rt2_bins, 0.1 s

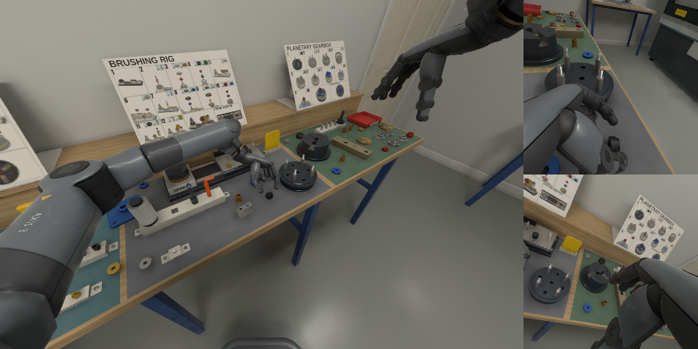R 510 -291 1208, 0 0 -100, 99 17 0, 96, tips 17 -13 122, 29 106 123, 6 107 125, -18 107 121. L 551 -20 907, -66 -24 -71, -47 87 13, 24, tips 16 -19 123, 26 -74 125, 6 -44 75, -13 -40 66. Base. Head 0 42. Camera 134 0 1343, 74 0 -67, 0 -100 0

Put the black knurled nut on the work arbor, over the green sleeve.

0 128 128 128 128 128 128 0 128 128 128 128 128 128 128 128 128 128 128 128 128 128 124 128 128 128 191 128 128 128 128 128 128 128 128 128 128 128 128 128 128 128 128 128
